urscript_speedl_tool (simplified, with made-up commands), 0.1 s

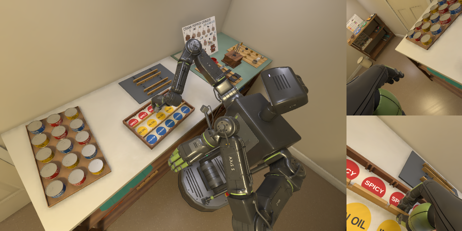R -10 808 641, -2 100 6, -70 -6 71, 2, tips 15 38 124, 24 54 126, 6 56 125, -10 41 57, -21 39 55. L 116 605 252, 0 100 0, 93 0 37, 96, tips 15 12 123, 21 -106 124, 4 -106 125, -13 -107 122, -28 -104 102. Base. Camera 851, 9 80 60, 99 -12 0

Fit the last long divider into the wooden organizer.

right: speedl(in_tool([-0.003, 0.000, 0.030, 0.00, 0.00, 0.00]), a=5)
right: rq_move(255)
right: set_thumb([0.000, 0.000, 0.000])
right: set_index([0.000, 0.000, 0.000])
right: set_middle([0.000, 0.000, 0.000])
right: set_ring([0.000, 0.000, 0.000])
right: set_little([0.000, 0.000, 0.000])
left: speedl(in_tool([0.000, 0.000, 0.000, 0.00, 0.00, 0.00]), a=5)
left: rq_move(0)
left: set_thumb([0.000, 0.000, 0.000])
left: set_index([0.000, 0.000, 0.000])
left: set_middle([0.000, 0.000, 0.000])
left: set_ring([0.000, 0.000, 0.000])
left: set_little([0.000, 0.000, 0.000])
set_base([0.000, 0.000, 0.00])
